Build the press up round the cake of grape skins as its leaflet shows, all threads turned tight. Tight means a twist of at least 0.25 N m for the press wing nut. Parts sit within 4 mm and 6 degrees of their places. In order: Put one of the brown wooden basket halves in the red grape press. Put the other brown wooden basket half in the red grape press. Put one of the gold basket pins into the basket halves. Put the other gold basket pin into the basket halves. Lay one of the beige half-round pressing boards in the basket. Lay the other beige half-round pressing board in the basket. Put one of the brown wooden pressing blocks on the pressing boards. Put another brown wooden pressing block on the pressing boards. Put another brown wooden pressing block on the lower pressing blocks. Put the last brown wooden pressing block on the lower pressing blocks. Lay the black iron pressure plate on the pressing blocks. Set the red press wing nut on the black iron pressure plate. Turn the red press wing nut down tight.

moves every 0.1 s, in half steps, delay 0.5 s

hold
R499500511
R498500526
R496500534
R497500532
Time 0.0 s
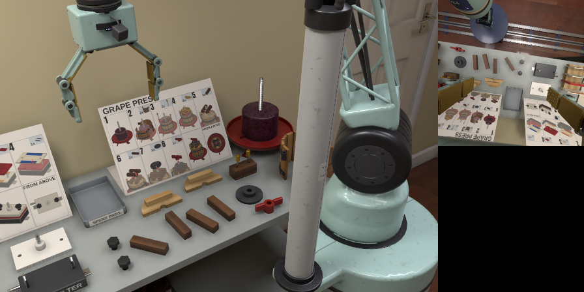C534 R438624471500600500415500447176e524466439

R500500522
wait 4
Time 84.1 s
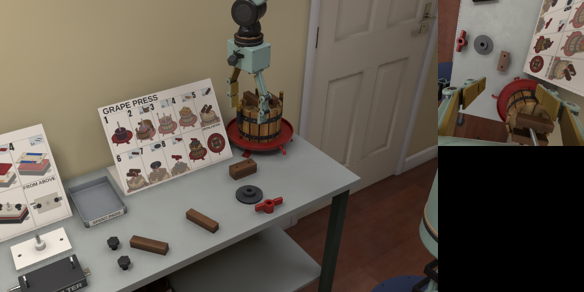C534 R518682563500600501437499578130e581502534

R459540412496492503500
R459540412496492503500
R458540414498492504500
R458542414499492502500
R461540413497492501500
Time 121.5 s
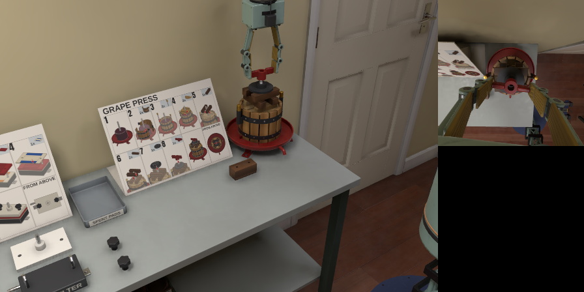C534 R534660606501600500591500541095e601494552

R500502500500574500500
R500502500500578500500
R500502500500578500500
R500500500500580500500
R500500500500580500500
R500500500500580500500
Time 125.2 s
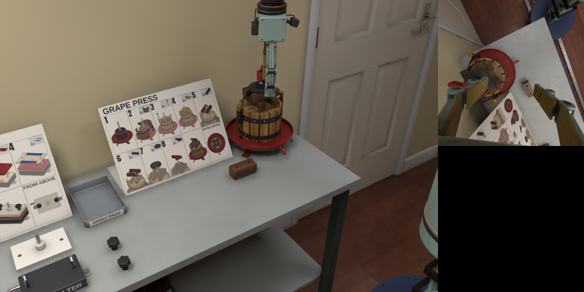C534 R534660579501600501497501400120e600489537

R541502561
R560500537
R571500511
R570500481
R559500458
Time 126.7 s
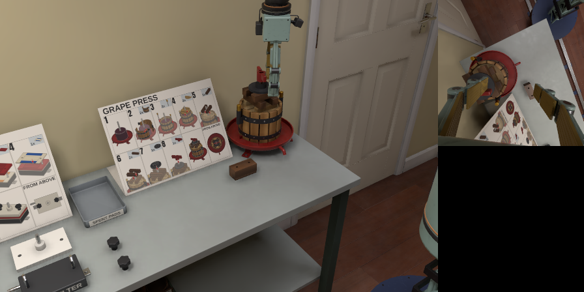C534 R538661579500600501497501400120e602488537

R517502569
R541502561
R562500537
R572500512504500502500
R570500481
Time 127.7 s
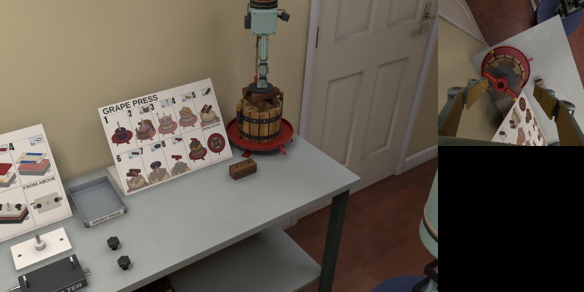C534 R538662599499600499497499400120e604491548

R439502465
R428502488
R429502516
R441502542
R464502563
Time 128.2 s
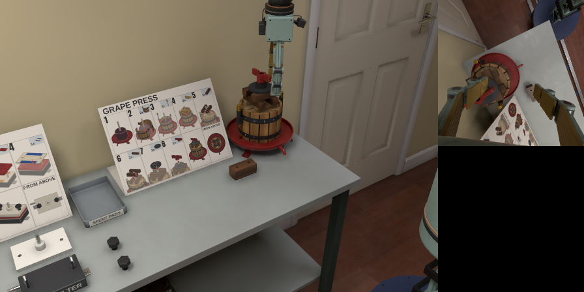C534 R541662582499600502497502400120e604487538

R487502572
R517502569
R541502561
R562500537
R572500513
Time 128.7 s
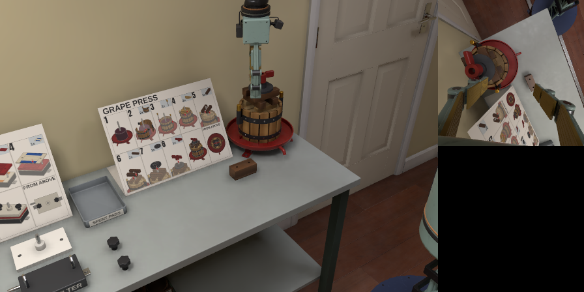C534 R524662585501600500497500400120e594495542

R571500484
R561500459
R537500438
R512500428
R483502431
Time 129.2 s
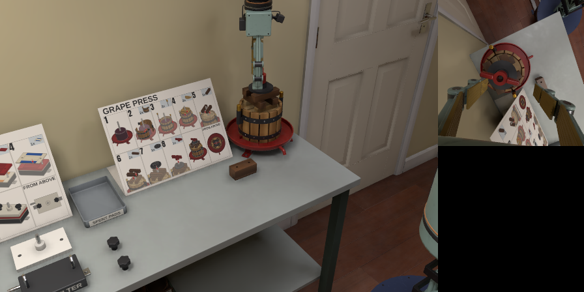C534 R534663599500600499497499400120e601493550

R458502441
R438502463
R428502487
R431502517
R439502541
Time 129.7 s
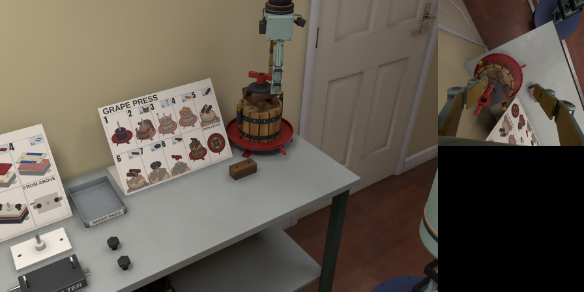C534 R544663585499600501497501400120e605487540

R463502560
R487502572
R516502571
R536500563
R521500548
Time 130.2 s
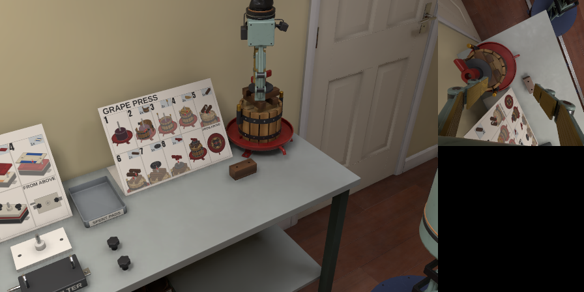C534 R527664581501600501497501400120e594494540

R492500534
R496502530
R522502527
R538498519
R537500507
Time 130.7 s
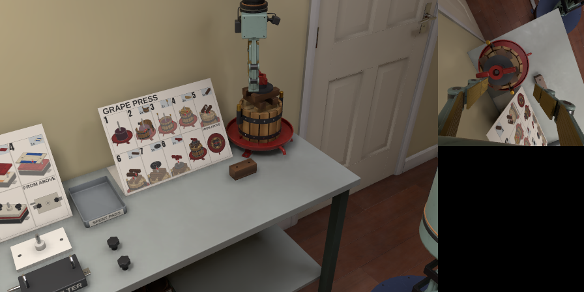C534 R528664599500600499497499400120e596497550

R526500502
hold
hold
hold
R500498500499498497500
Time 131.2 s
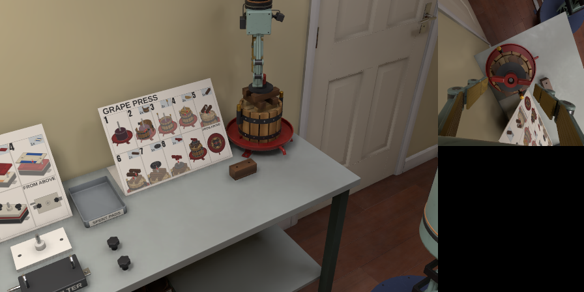C534 R532664605500600500497500400120e599496553

R500496500499496497500
hold
R498500499500498500500
hold
R500500500500500500464
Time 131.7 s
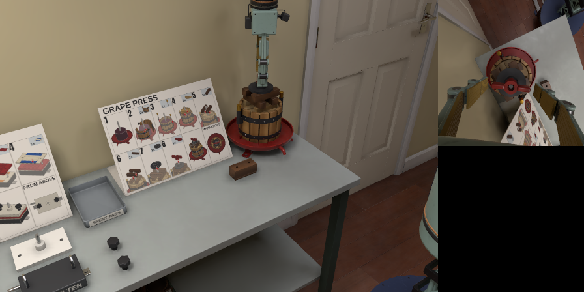C534 R534664606500600500498500400120e600496553

hold
hold
hold
hold
hold
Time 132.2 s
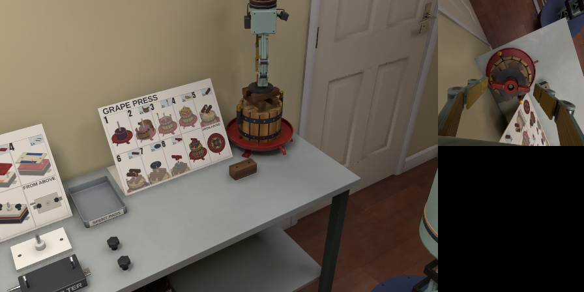C534 R534664605501600500500500400120e599496553

R500500500500518500490
R500500500500552500490
R500500500500574500500
R500500500500580500500
R501500498500578500500
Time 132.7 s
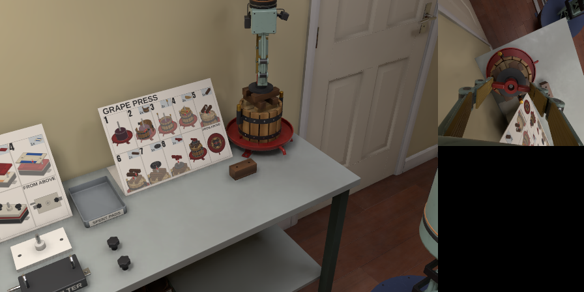C534 R534663606501600500500500400095e600496553

R501500498500578500500
R501500498500580500500
R501500498500580500500
R499500497500578500500
R499498497500568500500
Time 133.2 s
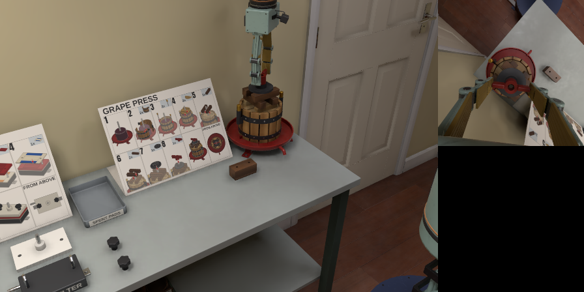C534 R534664606501600500445500417095e600496553

R499498497500552500500
R499498497500532500500
R499498497500514500500
hold
R499498497500506500500
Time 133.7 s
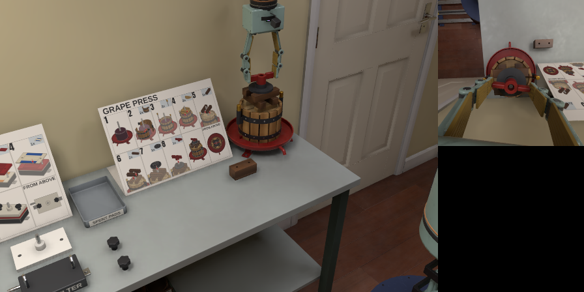C534 R534664606500600499403500478095e600496554

R499498497500506500521
hold
hold
R500500500
hold
R500492500
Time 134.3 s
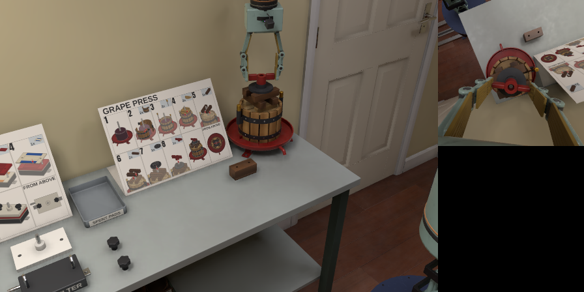C534 R534664606500600499400500495095e600496553

R500480500
R502458496
R506440492
R518434473
R529440454
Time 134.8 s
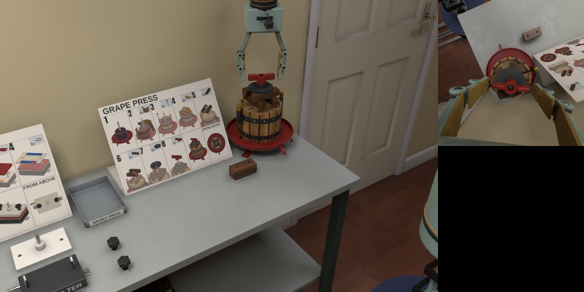C534 R534663605500600499400500497116e600496553

R534450445
R532460449
R523472462
R514484476
R508492488
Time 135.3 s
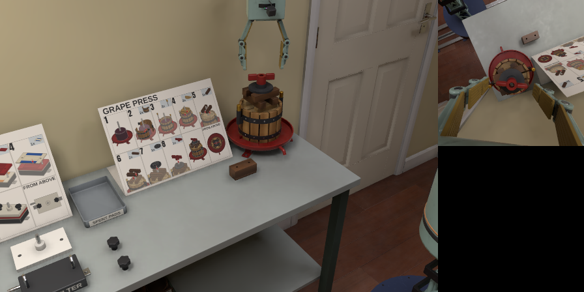C534 R537650601499600500400499497116e609487545

hold
hold
hold
hold
hold
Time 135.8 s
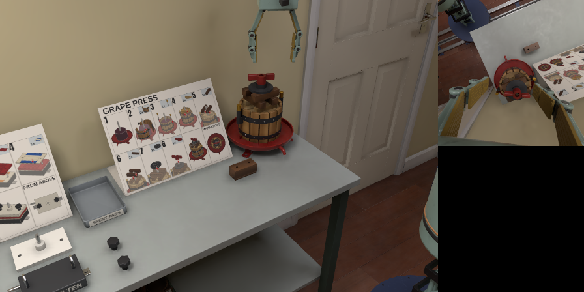C534 R543641591499600500400499497116e616480537

hold
hold
hold
hold
hold
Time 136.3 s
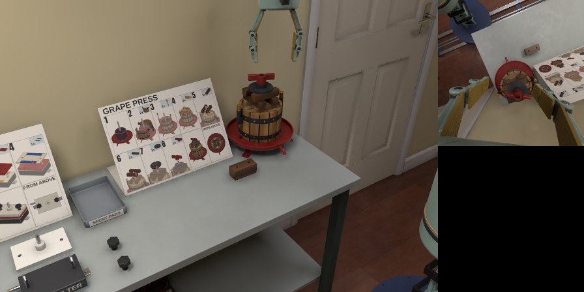C534 R544641591500600499400500497116e616480537

hold
hold
hold
hold
hold
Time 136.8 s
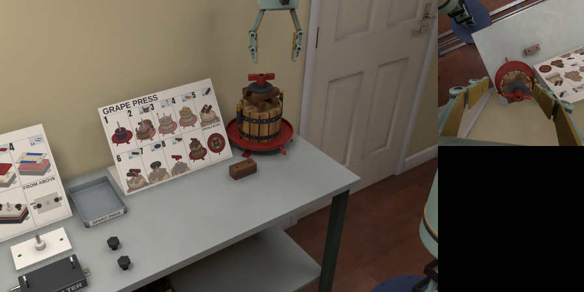C534 R544641591500600499400500497116e616480537

hold
hold
hold
hold
hold
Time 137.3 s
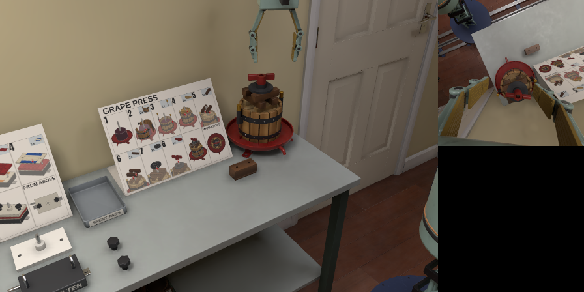C534 R544641591500600499400500497116e616480537

done
